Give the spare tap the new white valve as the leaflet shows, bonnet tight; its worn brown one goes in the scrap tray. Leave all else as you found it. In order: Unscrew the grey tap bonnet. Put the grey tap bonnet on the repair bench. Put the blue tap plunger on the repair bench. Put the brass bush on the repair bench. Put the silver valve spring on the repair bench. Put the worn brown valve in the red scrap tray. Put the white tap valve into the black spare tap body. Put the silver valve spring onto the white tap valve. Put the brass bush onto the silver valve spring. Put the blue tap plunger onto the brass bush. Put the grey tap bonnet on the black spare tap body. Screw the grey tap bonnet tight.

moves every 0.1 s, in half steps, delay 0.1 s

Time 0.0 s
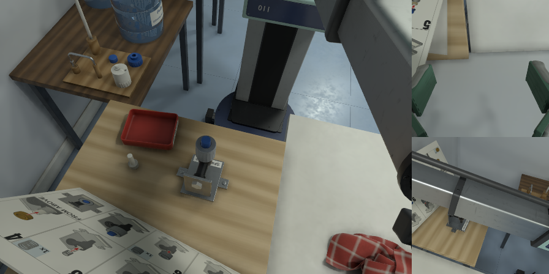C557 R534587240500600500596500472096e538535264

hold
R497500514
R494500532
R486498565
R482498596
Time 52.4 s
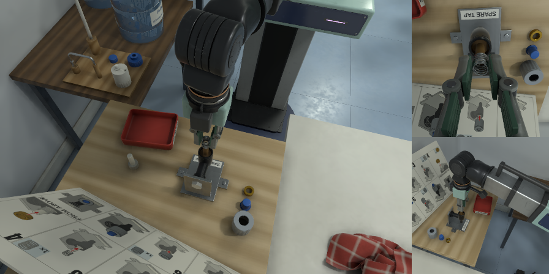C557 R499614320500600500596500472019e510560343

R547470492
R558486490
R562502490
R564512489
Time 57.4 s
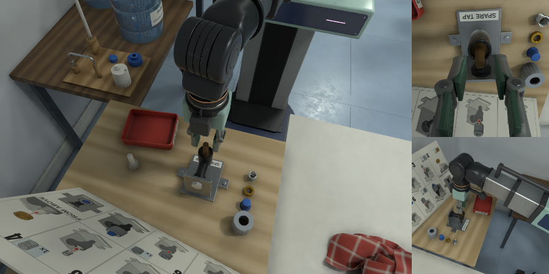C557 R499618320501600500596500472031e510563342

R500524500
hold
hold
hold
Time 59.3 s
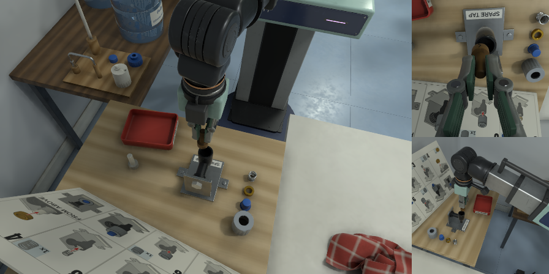C557 R496611322500600500596500472011e508558345

R436498553
R435502554
R435502554
R434502553
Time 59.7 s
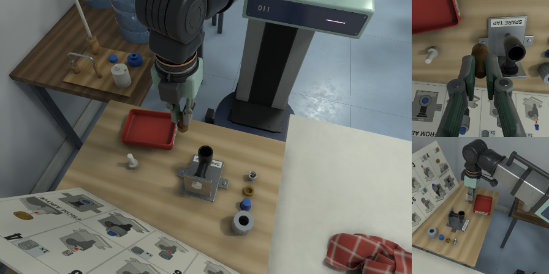C557 R485610331500600499596500472011e499557352

R434508553
R434518553
R436538553
R440556551
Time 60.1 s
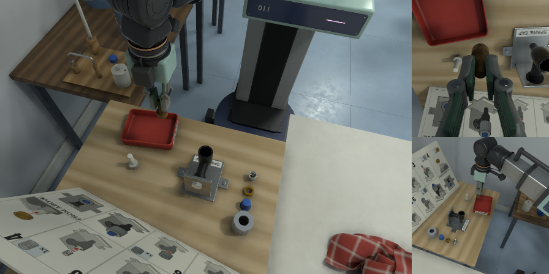C557 R474611341500600499596500472011e489558360

R451578539
R467590527
R482580513
R494558506
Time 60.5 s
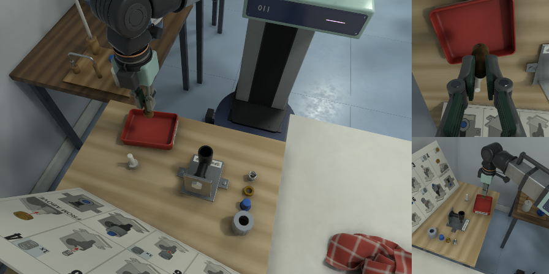C557 R465623348500600499596500472011e482568366

R498530501
hold
hold
hold
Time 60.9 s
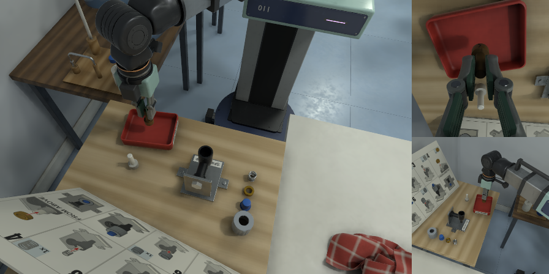C557 R464631349500600500596500472011e481574367

R500508500
R500518500
R500532500
R500540500
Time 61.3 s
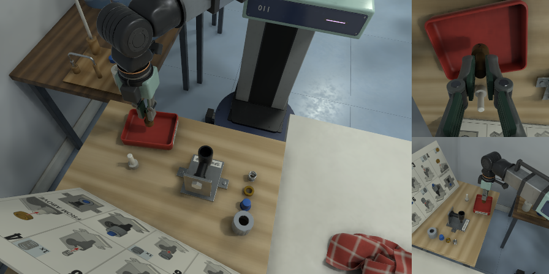C557 R464633349500600500596500472011e482575367

R500542500
R500534500
R500522500
hold
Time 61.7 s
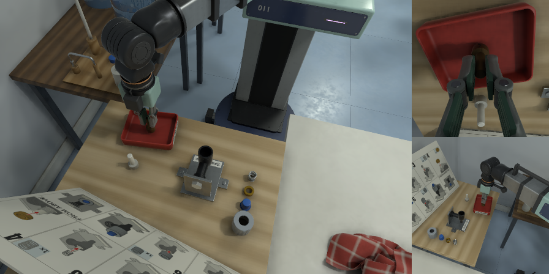C557 R464639349500600500596500472011e481581367

hold
hold
R500500500500500500517
hold
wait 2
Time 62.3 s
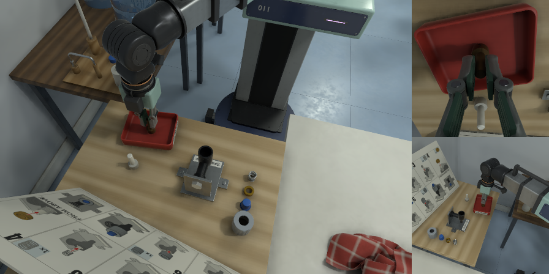C557 R464640349500600500596500472015e481582367

hold
hold
R500488500
R500464500
R499438494
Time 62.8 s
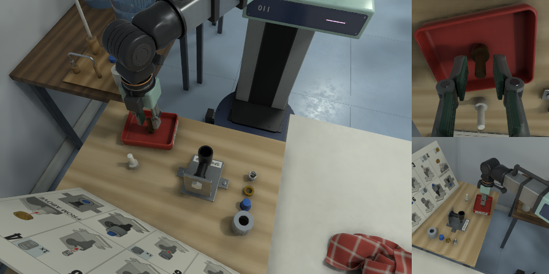C557 R464639349500600500596500472028e481581367

R496422482
R487426456
R478444429
R471466410
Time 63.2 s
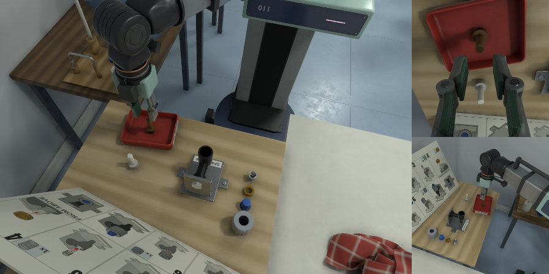C557 R463628346500600499596500471029e481572364

R467486405
R471504415
R477520428
R483538449
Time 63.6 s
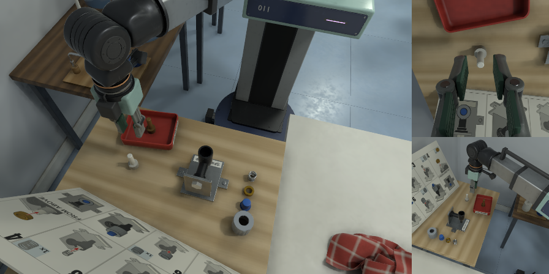C557 R459623332500600500596500471028e475568349

R490552473500500500500
R496552490
R499534498
hold
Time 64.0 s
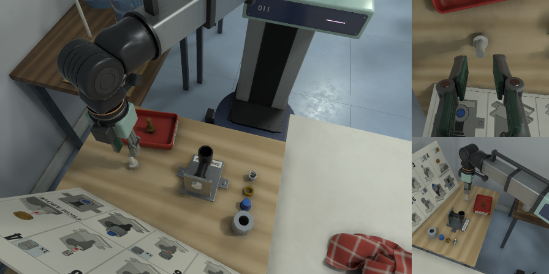C557 R456631324500600500596500472028e472575343

hold
hold
R500508500
R500516500
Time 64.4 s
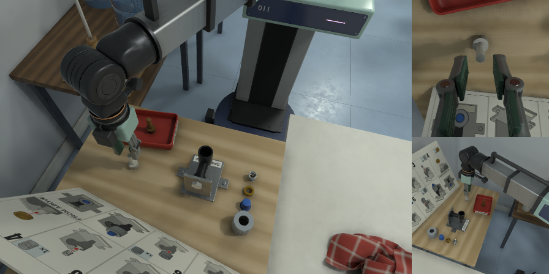C557 R456633324500600500596500472029e472576343

R500526500
R500532500
R500532500
R500530500
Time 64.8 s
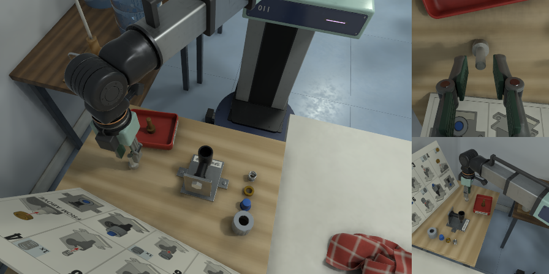C557 R456638324500600500596500472028e472579343

R500520500
hold
hold
R500500500500500500481
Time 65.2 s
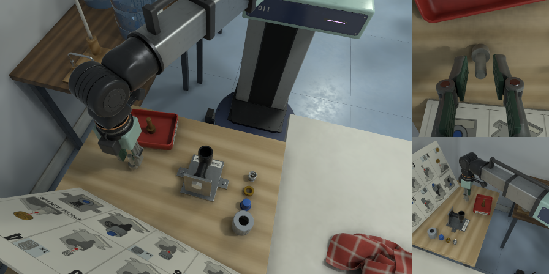C557 R456641324500600500596500472029e472583343

hold
hold
hold
hold
hold
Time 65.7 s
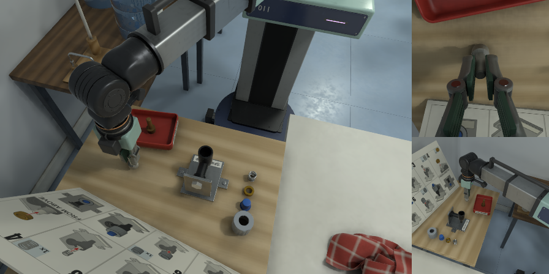C557 R456641324500600500596500472011e472583343

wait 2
R500476500
R502448499
R509416499
R518398498
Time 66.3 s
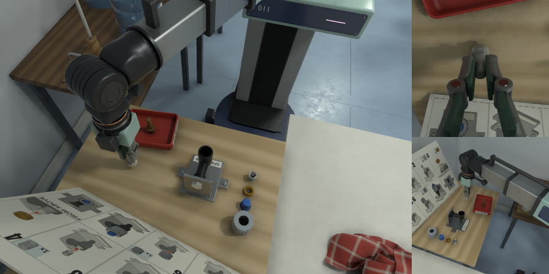C557 R456636324500600500596500472011e472580343

R536396497
R552404496
R563428496
R568448496
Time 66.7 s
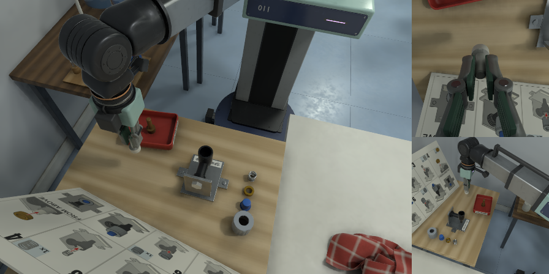C557 R462618323500600500596500472011e477565343

R570466495
R570476495
R570484495
R570492495
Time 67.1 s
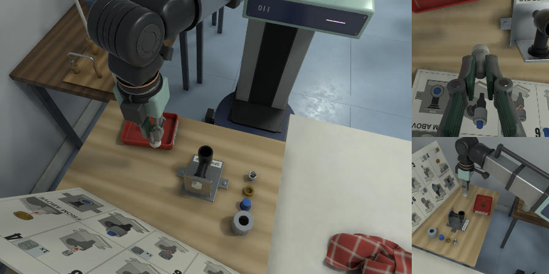C557 R474612322500600500596500472011e487558343

R570496495
R570498495
R570498495
R570502495
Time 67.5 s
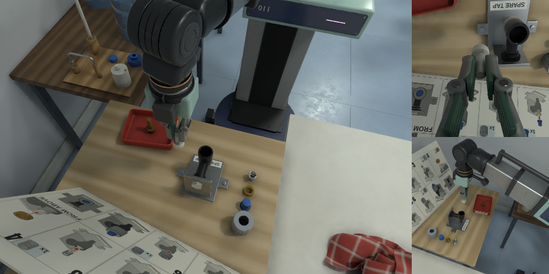C557 R487611321500600500596500472011e498558343

R565510495
R558520495
R537522496
R520518497
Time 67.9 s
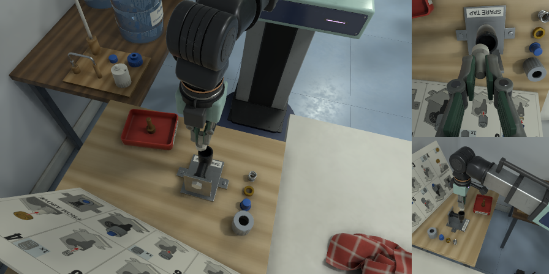C557 R498613320500600500596500472011e508559342

R504512500
hold
hold
hold
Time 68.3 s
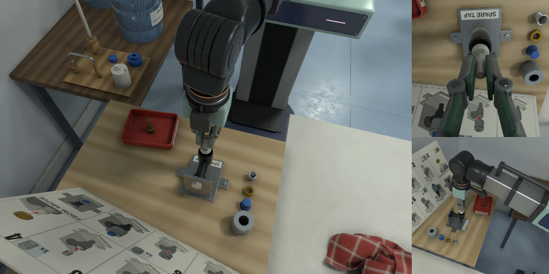C557 R499615320500600500596500472011e510561342

R500508500
R500518500
R500526500
R500530500
R500528500
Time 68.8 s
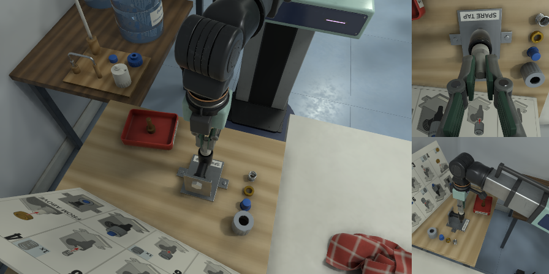C557 R499617320500600500596500472011e510563342

R500526500
R500516500
hold
hold
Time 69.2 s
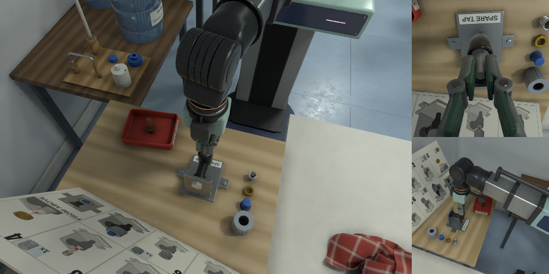C557 R499622320500600500596500472011e510567342

hold
R500500500500500500517
hold
hold
hold
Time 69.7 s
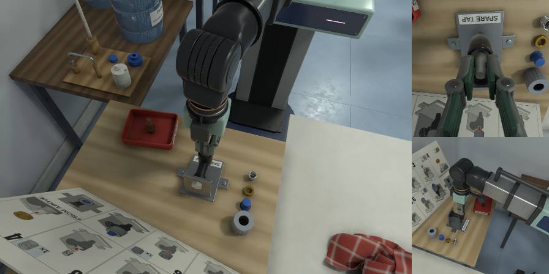C557 R499622320500600500596500472023e510567342

R500496500
R500476500
R504454500
R528444497
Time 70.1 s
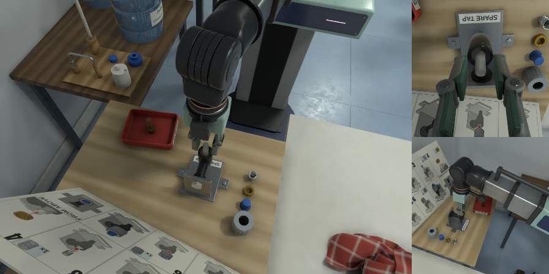C557 R499621320500600500596500472028e510566342

R558454490500500500504
R591482484
R611512481500500500507
R611550481
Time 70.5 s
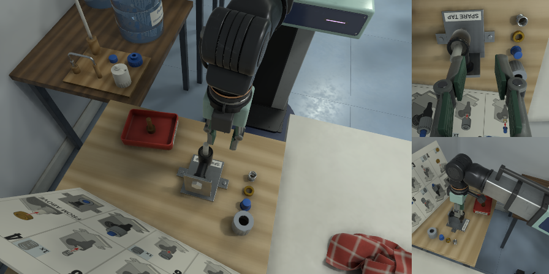C557 R510613318500600500596500472035e517560342

R597580482
R568602489
R541612494
R520602497
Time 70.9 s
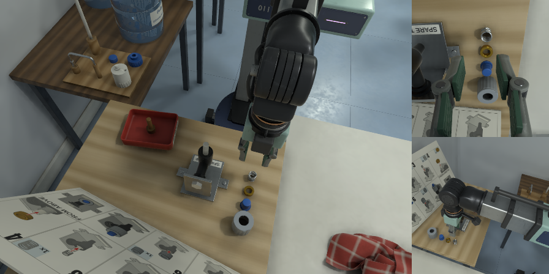C557 R525627316499600500596501471035e532569340

R506582499
R502550499
hold
R500506500
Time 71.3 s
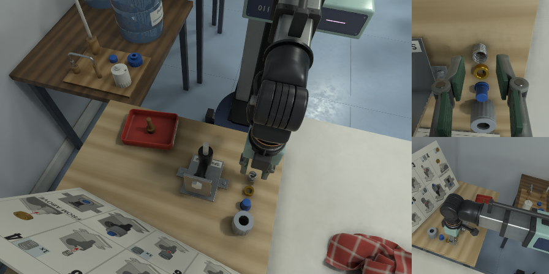C557 R527640315500600500596500471035e534582339

hold
hold
R498510501
R499518503
R499528503
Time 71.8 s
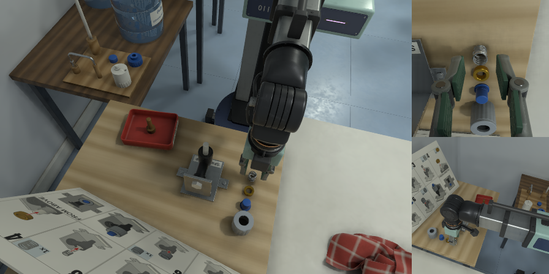C557 R527642315500600500596500471035e534583339

R499530503
R500522500
hold
hold
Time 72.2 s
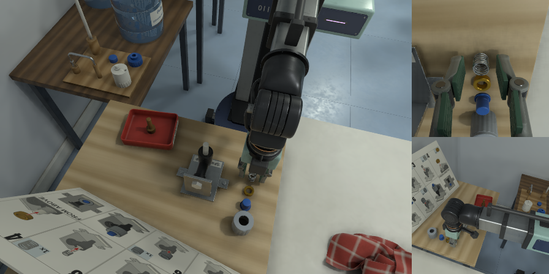C557 R527646316500600500596500471035e533587340

R500500500500500500481
hold
hold
hold
hold
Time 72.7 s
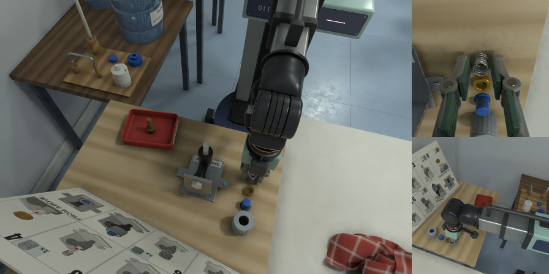C557 R527646316500600500596500472019e533587340

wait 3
R500476500
R500448500
R496416500
R491394501
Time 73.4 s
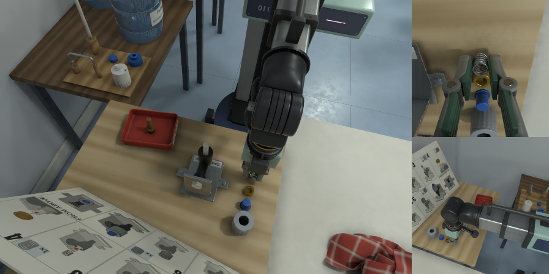C557 R527643316500600500596500472019e533584340

R479380504
R466376507
R451390509
R440412509
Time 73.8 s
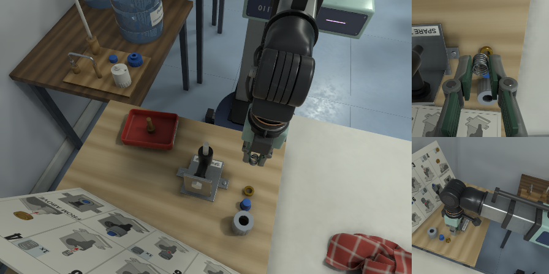C557 R524623316500600500596500471019e531568340

R432438511
R429458511
R429474511
R432486511
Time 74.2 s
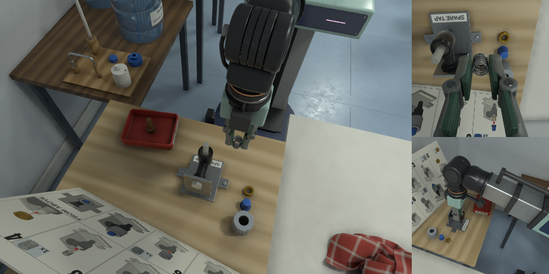C557 R514611318500600500596500471019e522557341

R436504511
R442518510
R462522507
R482518502
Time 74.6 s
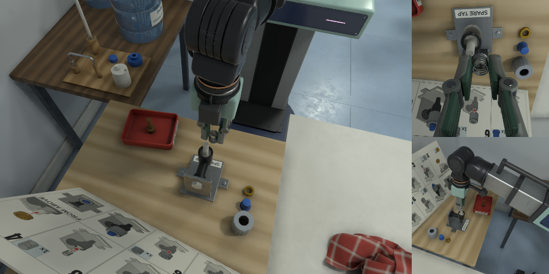C557 R501610320500600500596500471019e512557342

R496510500
hold
hold
hold
